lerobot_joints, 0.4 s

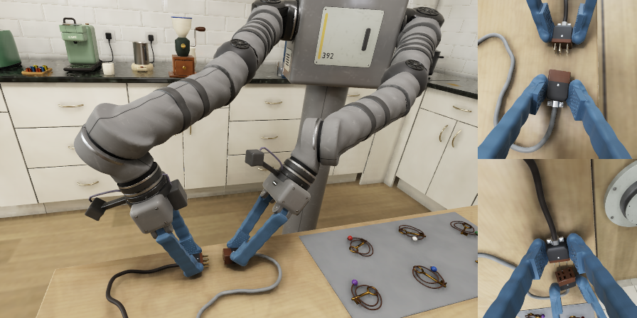R joints 73 10 80 23 -16 -117 -97, 657 -393 820, -5 38 -92, -98 -20 -2, 24. L joints 68 -23 -86 28 -115 47 -47, 636 -309 824, 30 -55 -78, -95 -18 -24, 24. Camera 1014 -329 1200, -90 2 -44, 0 100 6
{"right_j1.pos": 73.3, "right_j2.pos": 10.1, "right_j3.pos": 80.4, "right_j4.pos": 22.9, "right_j5.pos": -16.0, "right_j6.pos": -116.6, "right_j7.pos": -96.6, "right_grip.pos": 20, "left_j1.pos": 68.0, "left_j2.pos": -23.1, "left_j3.pos": -85.8, "left_j4.pos": 28.4, "left_j5.pos": -115.3, "left_j6.pos": 46.7, "left_j7.pos": -47.5, "left_grip.pos": 20}

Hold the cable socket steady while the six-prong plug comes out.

{"right_j1.pos": 73.3, "right_j2.pos": 10.2, "right_j3.pos": 80.4, "right_j4.pos": 22.8, "right_j5.pos": -16.0, "right_j6.pos": -116.6, "right_j7.pos": -96.6, "right_grip.pos": 35, "left_j1.pos": 68.0, "left_j2.pos": -23.1, "left_j3.pos": -85.8, "left_j4.pos": 28.4, "left_j5.pos": -115.3, "left_j6.pos": 46.7, "left_j7.pos": -47.5, "left_grip.pos": 28}
